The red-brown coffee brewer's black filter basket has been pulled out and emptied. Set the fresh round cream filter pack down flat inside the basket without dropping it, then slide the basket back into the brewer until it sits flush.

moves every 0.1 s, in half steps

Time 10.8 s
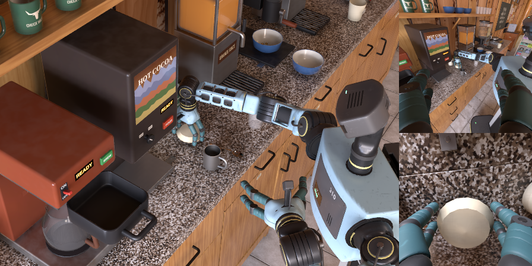C542 R501871664500600500423500564084t519449632i519549632m481557631r481443631e573815636 L549738476490530595599499511111t519566631i519434631m481434631r481566631e582791407

R504476499e496484495 L504478499e500478500
R502458499e496466495 L504460499e500462500
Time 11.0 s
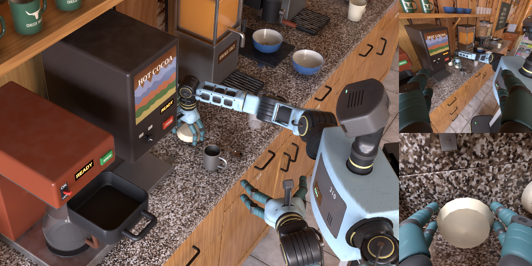C542 R501870664500600500423500564084t519449632i519549632m481557631r481443631e573814636 L549737476490530595599499511111t519566631i519434631m481434631r481566631e582790407

R504442499e497450499 L504444499e496446501
R504430499e498440501 L503432497e494436502
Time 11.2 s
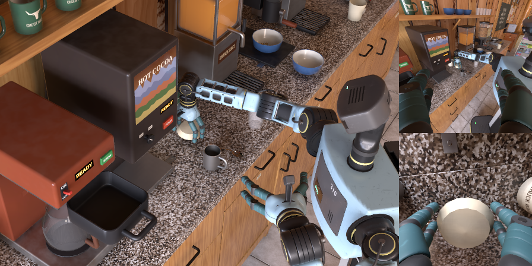C542 R501866664500600500423500564084t519449632i519549632m481557631r481443631e573811636 L549733476490530595599499511111t519566631i519434631m481434631r481566631e582786407

R504428499e499436503 L503430497e494434502
R504432499e498438501 L504434499e496436501
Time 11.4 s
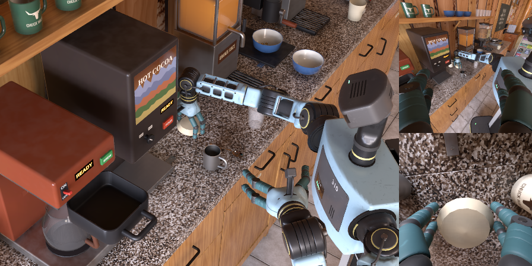C542 R501861664500600500423500564084t519449632i519549632m481557631r481443631e573806636 L549728476490530595599499511111t519566631i519434631m481434631r481566631e581781407

R503438497e497440499 L504438499e498440501
R503438497e497440499 L504440499e500442500
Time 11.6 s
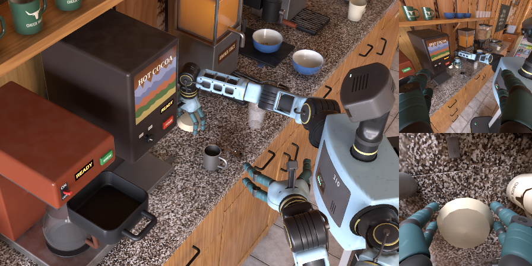C542 R502856664500600500423500564084t519449632i519549632m481557631r481443631e573801636 L549723476490530595599499511111t519566631i519434631m481434631r481566631e581776407

R503440497e497440499 L503440497e500442500
R502438499e497440499 L503440497e500440500
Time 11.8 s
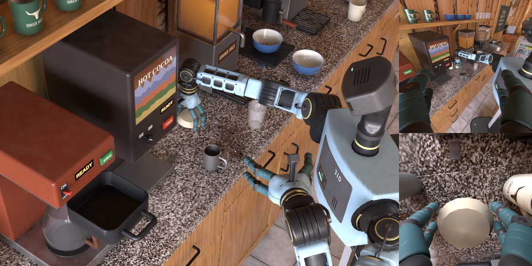C542 R501851664500600500423500564084t519449632i519549632m481557631r481443631e573797636 L549718476490530595599499511111t519566631i519434631m481434631r481566631e581772407

R502440499e497442499 L503442497e500444500
R502444499e497444499 L504446499e500446500
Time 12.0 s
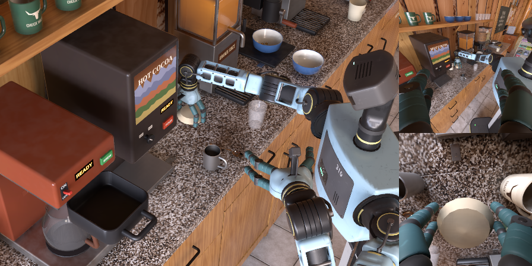C542 R501847664500600500423500564084t519449632i519549632m481557631r481443631e573792636 L549714476490530595599499511111t519566631i519434631m481434631r481566631e581767407

R504454499e497448497 L504456499e504454499
R504468499e496462495 L504470499e506470498
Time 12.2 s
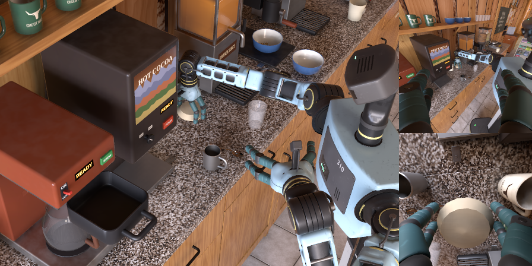C542 R501843664500600500423500564084t519449632i519549632m481557631r481443631e573788636 L549710476490530595599499511111t519566631i519434631m481434631r481566631e581763407

hold
hold
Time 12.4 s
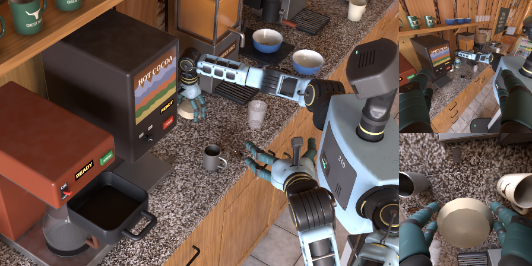C542 R501841664500600500423500564084t519449632i519549632m481557631r481443631e573785636 L549708476490530595599499511111t519566631i519434631m481434631r481566631e582761407

hold
hold
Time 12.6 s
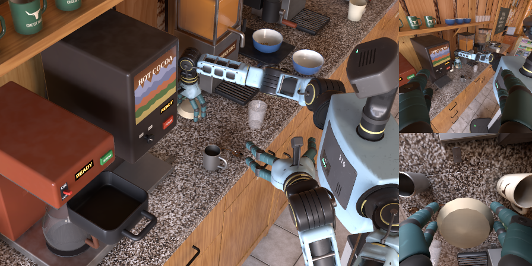C542 R501841664500600500423500564084t519449632i519549632m481557631r481443631e573785636 L549708476490530595599499511111t519566631i519434631m481434631r481566631e582761407

R513502489498500505500
R525504477495502508500
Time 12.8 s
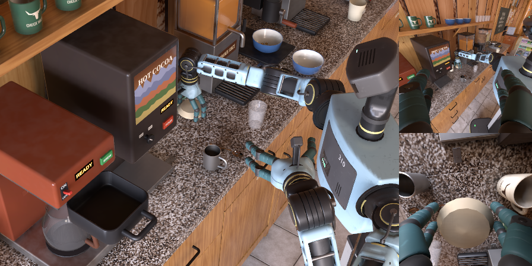C542 R502842664499600499423500564084t519449632i519549632m481557631r481443631e573785636 L549708476490530595599499511111t519566631i519434631m481434631r481566631e582761407

R539506457492506514500
R550502440488508518500
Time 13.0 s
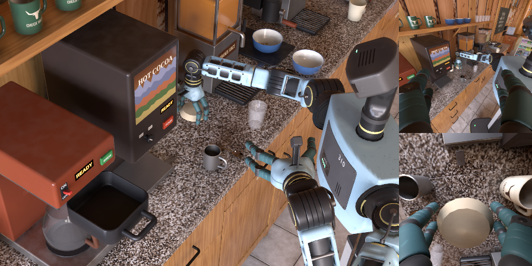C542 R504842661496600497424498565084t519449632i519549632m481557631r481443631e578787637 L549708476490530595599499511111t519566631i519434631m481434631r481566631e582761407

R558494417485512521500e602550492
R561482397481514522500e605558478
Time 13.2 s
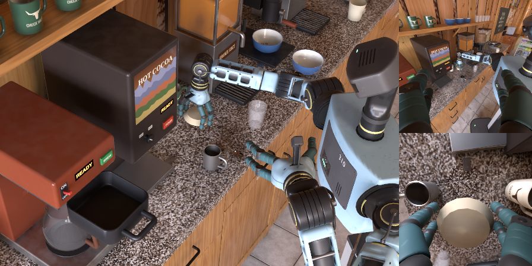C542 R508842654490599494426497567084t519449632i519549632m481557631r481443631e586790637 L549708476490530595599499511111t519566631i519434631m481434631r481566631e582761407

R555464382481516522500e596560467
R546448370478518521500e580552462 L503500497
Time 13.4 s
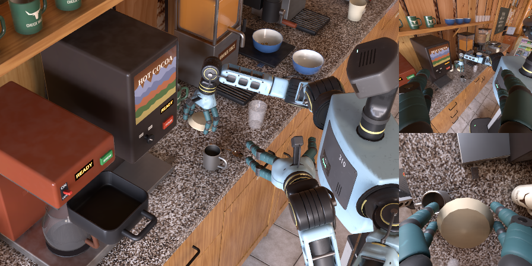C542 R512840645483598489429495570084t519449632i519549632m481557631r481443631e594795635 L549708476490530595599499511111t519566631i519434631m481434631r481566631e582761407

R531434365479518519500e556544463
R517424362478516515500e532538466
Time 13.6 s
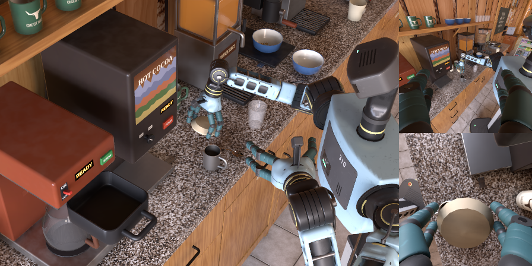C542 R514835635477596485433495574084t519449632i519549632m481557631r481443631e600799632 L549708476490530595599499511111t519566631i519434631m481434631r481566631e582761407

R505418363479516512500e506530472
R495414365480516510500e489512489
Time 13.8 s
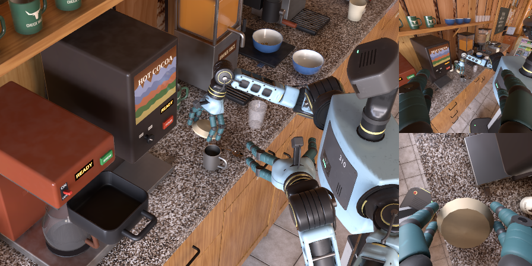C542 R514828624473595482436497577084t519449632i519549632m481557631r481443631e601801629 L549708476490530595599499511111t519566631i519434631m481434631r481566631e582761407

R485412367481516507500e472494506
R478412367483516507500e455484516
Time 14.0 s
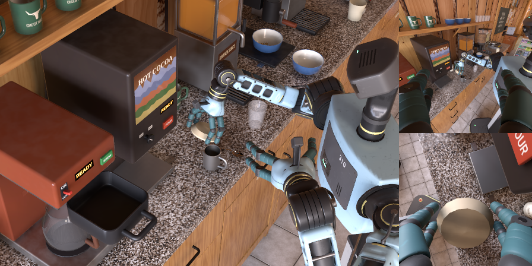C542 R513822614470593479440499580084t519449632i519549632m481557631r481443631e600801629 L549708476490530595599499511111t519566631i519434631m481434631r481566631e582761407

R472410367484514504500e437464531
R468410369486514501500e419458529
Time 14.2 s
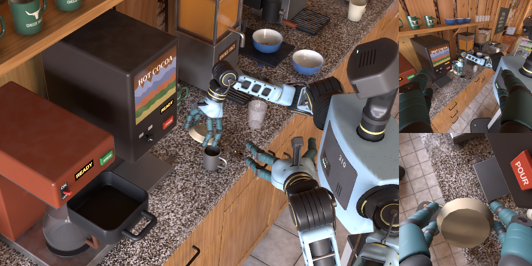C542 R511815604469592477443501582084t519449632i519549632m481557631r481443631e596800631 L549708476490530595599499511111t519566631i519434631m481434631r481566631e582761407

R462410369487514501500
R458412370489516500500
